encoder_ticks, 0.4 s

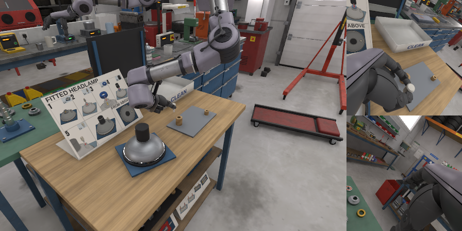R joints 67 -20 28 146 38 -150, 806 67 441, 43 1 -90, 90 0 43, 96, tips 15 -12 123, 26 105 124, 5 106 125, -16 106 122, -40 102 103. L joints -19 53 91 102 -94 -37, 174 401 208, -76 -33 -56, -53 81 24, 3, tips 15 -34 123, 22 -59 125, 5 -45 63, -12 -42 56, -28 -40 52. Torso joints 724. Base. Camera 117 1167 649, 6 -84 -54, -100 -6 -1
2808,1817,2367,3706,2475,342,96,15,-12,123,26,105,124,5,106,125,-16,106,122,-40,102,103,1828,2651,3086,3212,975,1627,3,15,-34,123,22,-59,125,5,-45,63,-12,-42,56,-28,-40,52,724,0,0,2048

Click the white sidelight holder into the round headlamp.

2809,1816,2366,3704,2476,344,96,15,-12,123,26,105,124,5,106,125,-16,106,122,-40,102,103,1826,2653,3088,3214,978,1627,0,18,-49,118,21,-45,119,5,-45,63,-12,-42,56,-27,-40,51,724,33,59,1927
